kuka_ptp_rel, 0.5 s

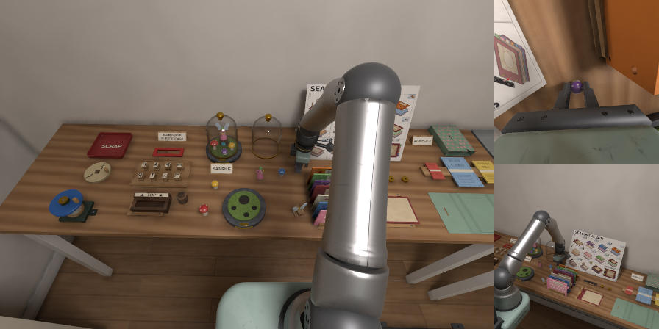R joints 10 50 6 97 -9 34 -78, 582 -55 27, 0 0 -100, -98 20 0, 25. Torso joints 562. Base. Head 0 52. Camera 8 150 767, 62 0 -78, 0 -100 0

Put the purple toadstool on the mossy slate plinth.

PTP_REL {A1 -2.02, A2 -7.79, A3 0.62, A4 7.01, A5 0.44, A6 0.79, A7 2.65}
GRIP(0.0)
